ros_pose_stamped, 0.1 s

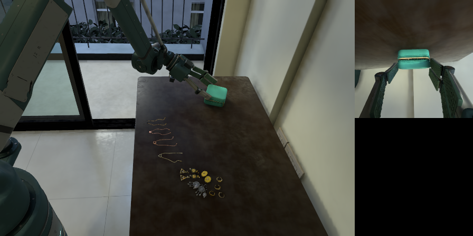R 728 648 60, 81 -26 -52, 33 94 5, 100. Camera 451 -362 806, 9 73 -68, 100 -8 5
pose: {position: {x: 0.7284, y: 0.6481, z: 0.0595}, orientation: {x: 0.159, y: 0.857, z: -0.062, w: 0.486}}
gripper: {position: 0.0998}

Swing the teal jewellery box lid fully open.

pose: {position: {x: 0.7353, y: 0.6449, z: 0.0724}, orientation: {x: 0.164, y: 0.891, z: -0.049, w: 0.420}}
gripper: {position: 0.0961}
